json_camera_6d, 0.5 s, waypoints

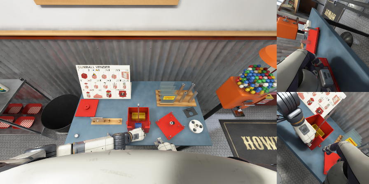R 116 320 573, -1 56 83, -26 -80 54, 96, tips 15 -11 123, 23 105 125, 6 105 125, -10 40 66, -21 39 59. L 0 293 796, 1 7 100, -100 0 1, 34, tips 15 -13 124, 15 -80 125, 6 -43 74, -10 -40 66, -21 -39 59. Base. Head 0 56. Camera 866, 0 -56 -83
{"right": {"position": [0.116, 0.320, 0.573], "rotation": [-0.966, 0.212, -0.150, -0.259, -0.800, 0.541], "gripper": 0.096, "thumb": [0.015, -0.011, 0.123], "index": [0.023, 0.105, 0.125], "middle": [0.006, 0.105, 0.125], "ring": [-0.010, 0.040, 0.066], "little": [-0.021, 0.039, 0.059]}, "left": {"position": [0.000, 0.293, 0.796], "rotation": [-0.004, 0.998, -0.067, -1.000, -0.003, 0.015], "gripper": 0.034, "thumb": [0.015, -0.013, 0.124], "index": [0.015, -0.080, 0.125], "middle": [0.006, -0.043, 0.074], "ring": [-0.010, -0.040, 0.066], "little": [-0.021, -0.039, 0.059]}, "base": [0.000, 0.000, 0.000], "head": [-0.002, 0.977]}

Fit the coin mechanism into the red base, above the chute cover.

{"right": {"position": [0.116, 0.320, 0.573], "rotation": [-0.966, 0.212, -0.150, -0.259, -0.800, 0.541], "gripper": 0.096, "thumb": [0.015, -0.011, 0.123], "index": [0.024, 0.104, 0.125], "middle": [0.006, 0.106, 0.125], "ring": [-0.010, 0.040, 0.066], "little": [-0.021, 0.039, 0.059]}, "left": {"position": [-0.001, 0.291, 0.754], "rotation": [0.003, 0.998, -0.067, -1.000, 0.003, 0.011], "gripper": 0.034, "thumb": [0.015, -0.013, 0.124], "index": [0.015, -0.081, 0.125], "middle": [0.006, -0.044, 0.074], "ring": [-0.010, -0.040, 0.066], "little": [-0.021, -0.039, 0.059]}, "base": [0.000, 0.001, 0.000], "head": [-0.003, 0.977]}
